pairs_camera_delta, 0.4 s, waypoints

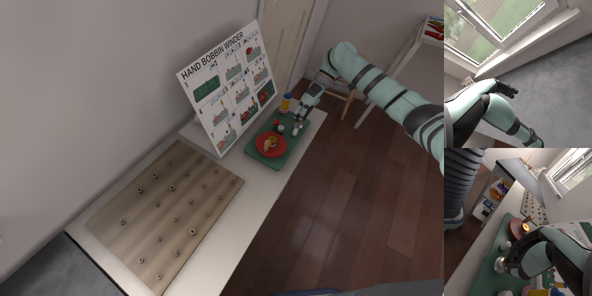R 275 -107 757, -3 61 80, -79 47 -39, 19, tips 13 23 104, 20 54 105, 5 54 105. L -120 418 47, -3 61 79, 100 -5 7, 81, tips 13 10 103, 18 -89 104, 3 -90 105. Base. Camera 612, 3 -61 -79

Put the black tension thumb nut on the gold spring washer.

R: position x=-1 y=+1 z=+3 rotation rx=-0.2 ry=+2.7 rz=+3.3 grip=-14 thumb thumb_x=+1 thumb_y=+6 thumb_z=-2 index index_x=-1 index_y=-3 index_z=-1 middle middle_x=+1 middle_y=-4 middle_z=-1 | L: position x=+0 y=+0 z=+0 rotation rx=+0.1 ry=-0.1 rz=+0.0 | base forward=+0 left=+0 turn_left=+0.0
